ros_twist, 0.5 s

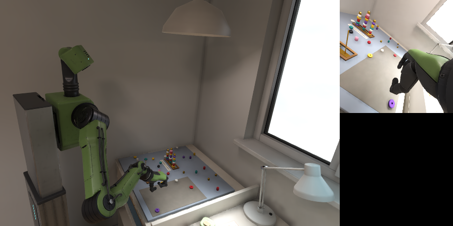R 352 -303 870, 18 -4 -98, 97 -17 19, 20, tips 16 23 106, 17 71 108, 6 44 74, -10 40 66. Base. Camera -273 -957 1624, 67 66 -33, 72 -69 7

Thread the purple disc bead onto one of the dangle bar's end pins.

twist: {linear: {x: -0.109, y: -0.060, z: -0.116}, angular: {x: 0.07, y: 0.27, z: -0.10}}
gripper: {position: 0.020}
thumb: {thumb_x: 0.000, thumb_y: 0.000, thumb_z: 0.000}
index: {index_x: 0.000, index_y: 0.000, index_z: 0.000}
middle: {middle_x: 0.000, middle_y: 0.000, middle_z: 0.000}
ring: {ring_x: 0.000, ring_y: 0.000, ring_z: 0.000}
cmd_vel: {linear: {x: 0.000, y: 0.000}, angular: {z: 0.000}}
